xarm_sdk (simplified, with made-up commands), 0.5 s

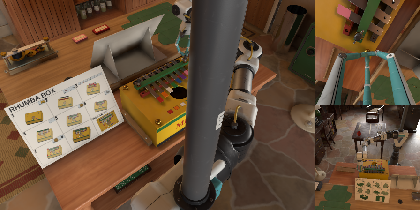R 592 -625 936, 1 -1 -100, 99 -14 2, 0, tips 0 -3 197, 3 2 197, -4 2 197. Base. Camera -106 196 1759, 49 -44 -76, -66 -75 0
arm.set_servo_cartesian([591.6, -624.5, 936.1, 179.1, 0.3, 82.0])
arm.set_gripper_position(0)
arm.move_thumb(0.0, -3.1, 197.4)
arm.move_index(3.2, 2.0, 197.4)
arm.move_middle(-3.7, 1.8, 197.3)
base.move(0.0, 0.0, 0.0)

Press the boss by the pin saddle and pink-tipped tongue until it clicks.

arm.set_servo_cartesian([591.8, -625.2, 931.0, 179.7, 0.1, 82.0])
arm.move_thumb(0.0, -1.3, 198.0)
arm.move_index(-0.8, -0.3, 197.6)
arm.move_middle(0.3, -0.1, 197.6)
base.move(0.4, -0.1, 0.0)
